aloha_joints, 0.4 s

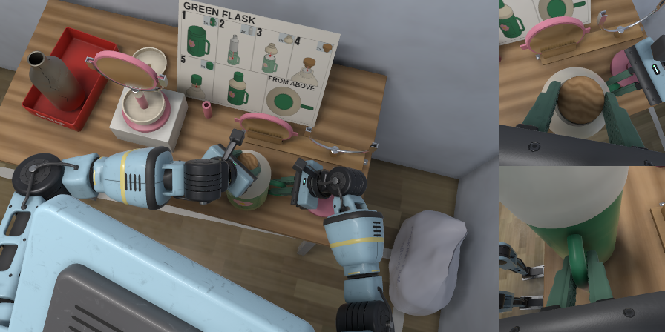R joints 50 22 -36 67 -98 79 -77, 514 -116 853, -5 73 -69, 100 7 -1, 14. L joints 82 16 -79 100 -135 77 52, 511 -36 1003, 50 -27 -82, -50 -87 -2, 50. Torso joints 502. Base. Camera 205 -124 2024, 28 7 -96, 25 -97 0
[1.431, 0.283, -1.387, 1.739, -2.355, 1.337, 0.903, 0.45, 0.864, 0.383, -0.628, 1.176, -1.707, 1.375, -1.339, 0.12, 0.502, 0.000, 0.000, 0.000]

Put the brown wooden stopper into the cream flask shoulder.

[1.431, 0.283, -1.387, 1.740, -2.356, 1.337, 0.903, 0.65, 0.864, 0.383, -0.626, 1.175, -1.705, 1.375, -1.342, 0.00, 0.502, 0.000, 0.000, 0.000]
